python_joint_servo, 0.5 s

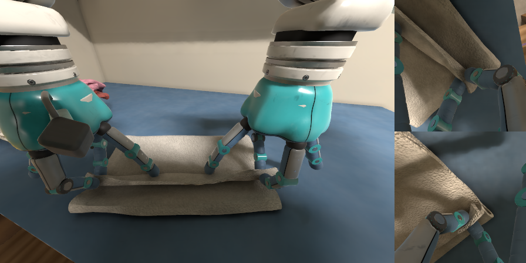R joints 75 34 -72 124 76 -94 -84, 316 -70 38, 4 0 -100, -99 -13 -4, 1, tips 0 4 120, 85 0 118, 0 18 120, -75 0 122. L joints 75 53 -77 141 -104 87 -69, 284 165 35, 4 1 -100, -99 -13 -4, 1, tips 0 15 121, 79 0 121, 0 1 124, -85 0 117. Torso joints 373. Base. Head 6 31. Camera 167 9 186, 85 9 -52, 10 -99 0
right.servo_j([1.313, 0.585, -1.249, 2.168, 1.328, -1.641, -1.462])
right.gripper.move(0.001)
right.move_thumb(0.000, 0.004, 0.120)
right.move_index(0.085, 0.000, 0.118)
right.move_middle(0.000, 0.018, 0.120)
right.move_ring(-0.075, 0.000, 0.122)
left.servo_j([1.304, 0.924, -1.341, 2.460, -1.814, 1.518, -1.207])
left.gripper.move(0.001)
left.move_thumb(0.000, 0.015, 0.121)
left.move_index(0.079, 0.000, 0.121)
left.move_middle(0.000, 0.001, 0.124)
left.move_ring(-0.085, 0.000, 0.117)
torso.move(0.373)
base.move(0.000, 0.000, 0.000)
head.move(0.101, 0.550)

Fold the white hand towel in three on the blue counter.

right.servo_j([1.309, 0.591, -1.246, 2.180, 1.327, -1.637, -1.458])
right.gripper.move(0.048)
right.move_thumb(0.000, -0.031, 0.123)
right.move_index(0.095, 0.000, 0.111)
right.move_middle(0.000, 0.030, 0.123)
right.move_ring(-0.095, 0.000, 0.110)
left.servo_j([1.304, 0.925, -1.337, 2.466, -1.802, 1.517, -1.204])
left.gripper.move(0.050)
left.move_thumb(0.000, 0.031, 0.123)
left.move_index(0.096, 0.000, 0.109)
left.move_middle(0.000, -0.032, 0.122)
left.move_ring(-0.092, 0.000, 0.112)
